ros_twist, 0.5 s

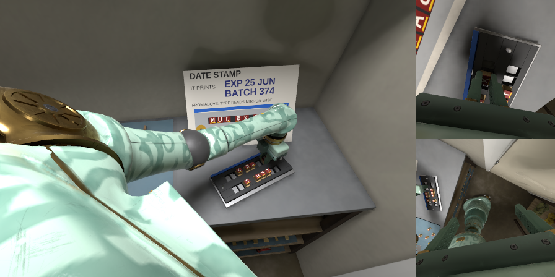R 428 -242 533, 2 0 -100, 0 -100 0, 110. L 523 210 43, -1 0 -100, -29 -96 0, 15. Base. Head 46 51. Camera 85 55 669, 44 46 -77, 72 -70 0

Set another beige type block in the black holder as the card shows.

right_twist: {linear: {x: 0.000, y: 0.000, z: 0.000}, angular: {x: 0.00, y: 0.00, z: 0.00}}
right_gripper: {position: 0.110}
left_twist: {linear: {x: 0.001, y: 0.000, z: 0.003}, angular: {x: 0.00, y: 0.00, z: 0.00}}
left_gripper: {position: 0.027}
cmd_vel: {linear: {x: 0.000, y: 0.000}, angular: {z: 0.000}}
head: {pan: 0.00, tilt: 0.00}
